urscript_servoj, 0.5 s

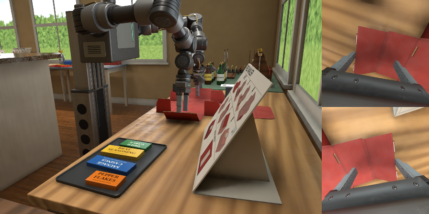R joints 95 15 -122 104 -71 -3 -1, 473 -196 855, 0 -21 -98, -3 -98 21, 110. L joints 95 22 -123 104 -71 -5 -11, 484 247 854, 0 21 -98, -3 -98 -21, 110. Torso joints 756. Base. Camera 686 -1198 1146, -29 92 -26, 96 29 -3
servoj([1.6539, 0.2614, -2.1329, 1.8169, -1.2395, -0.0536, -0.0122]) # right
rq_move(0) # right
servoj([1.6527, 0.3884, -2.1410, 1.8189, -1.2379, -0.0929, -0.1888]) # left
rq_move(0) # left
set_torso([0.756])
set_base([0.000, 0.000, 0.0000])

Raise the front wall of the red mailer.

servoj([1.7027, 0.2666, -2.0764, 1.8551, -1.1909, -0.0065, 0.0114]) # right
rq_move(1) # right
servoj([1.6887, 0.3959, -2.0673, 1.8629, -1.2155, -0.0392, -0.1595]) # left
rq_move(1) # left
set_base([0.000, 0.000, 0.0002])
